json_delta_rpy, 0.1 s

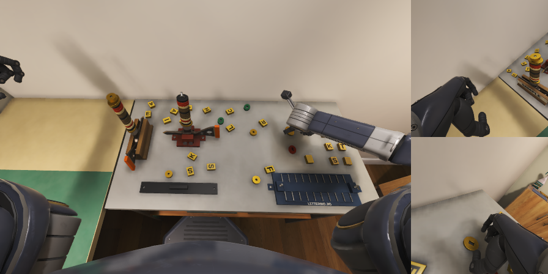R 498 -360 793, 16 7 -99, 38 -92 0, 27, tips 16 18 107, 16 76 107, 6 43 74, -10 40 66, -22 39 59. L 420 498 1079, -1 -9 -100, -98 18 0, 26, tips 16 -19 107, 16 -75 108, 6 -44 74, -10 -40 66, -21 -39 59. Base. Head 1 60. Camera 100 1 1410, 50 1 -87, 2 -100 0

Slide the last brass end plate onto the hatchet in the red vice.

{"right": {"position": {"x": 0.4, "y": -0.2, "z": -0.3}, "rotation": {"roll": 0.1, "pitch": 0.0, "yaw": -0.1}, "grip": 0.29}, "left": {"grip": 0.26}}
